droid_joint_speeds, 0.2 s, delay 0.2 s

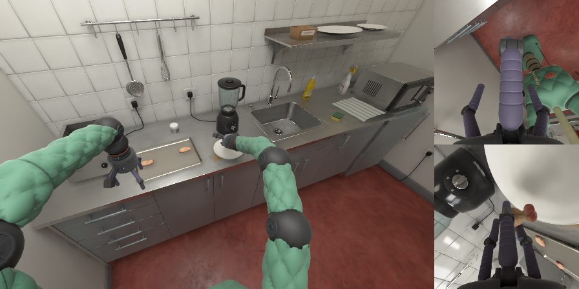R joints 17 45 15 63 65 -2 2, 824 -385 82, 80 -8 -60, -60 6 -80, 36. L joints -16 23 7 83 -20 73 23, 548 113 266, 0 0 -100, 0 -100 0, 102. Torso joints 263. Camera 54 -32 830, 68 -27 -68, -36 -93 0

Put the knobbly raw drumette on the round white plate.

[0.05, 0.01, 0.36, -0.39, -0.04, 0.04, 0.01, 0.67, 0.00, 0.00, 0.00, 0.00, 0.00, 0.00, 0.00, 0.00, 0.000]
